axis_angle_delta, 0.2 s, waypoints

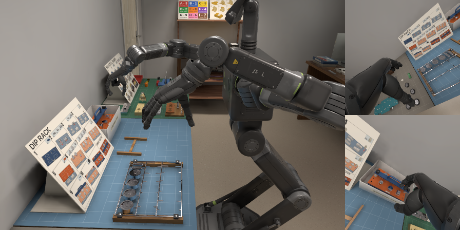R 602 -144 227, 1 0 -100, 100 -7 1, 49, tips 15 15 124, 24 79 125, 6 79 125, -10 41 66, -22 39 59. L 305 473 370, 0 0 -100, -100 0 0, 96, tips 15 12 123, 21 -106 124, 4 -106 125, -13 -107 122, -28 -104 102. Base. Camera 274 1121 687, 3 -91 -42, -100 -4 0

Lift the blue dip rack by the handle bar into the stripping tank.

right position: -5.0 0.0 1.4; rotation: 0.00 0.70 0.72 0.9; gripper: 5.0; thumb: 0.0 0.0 0.0; index: 0.0 0.0 0.0; middle: 0.0 0.0 0.0; ring: 0.0 -0.1 0.0; little: 0.0 0.0 0.0
left position: 0.0 0.0 0.0; rotation: 0.24 0.94 0.24 0.1
base: 0.0 0.0 0.0
